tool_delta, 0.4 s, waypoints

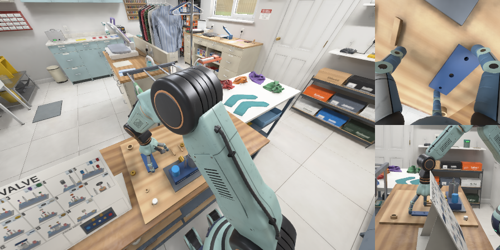R -181 606 376, 10 99 6, -84 12 -53, 140, tips 0 -75 147, 70 38 145, -70 38 145. Base. Camera 634, 0 69 72, 100 0 0

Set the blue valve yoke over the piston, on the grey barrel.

R500500500500500500489t500500500i491505501m509505501 B500500500
